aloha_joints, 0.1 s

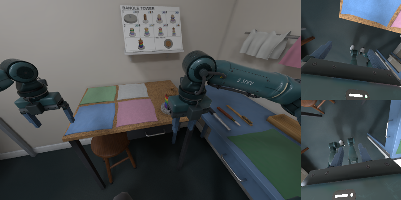R joints 91 51 -73 126 -79 104 -104, 346 -179 1012, 0 0 -100, 0 -100 0, 45. L joints 93 51 -85 90 92 -97 40, 501 285 982, 0 0 -100, 0 -100 0, 110. Torso joints 361. Base. Head -12 35. Camera 114 -18 1306, 80 -17 -57, -21 -98 0
[1.626, 0.894, -1.482, 1.579, 1.607, -1.701, 0.690, 1.00, 1.587, 0.889, -1.279, 2.200, -1.381, 1.807, -1.810, 0.41, 0.361, 0.000, 0.000, 0.000, -0.208, 0.609]

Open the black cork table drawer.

[1.627, 0.896, -1.482, 1.582, 1.608, -1.702, 0.691, 1.00, 1.581, 0.889, -1.282, 2.207, -1.399, 1.793, -1.782, 0.41, 0.361, 0.001, 0.000, 0.000, -0.208, 0.611]
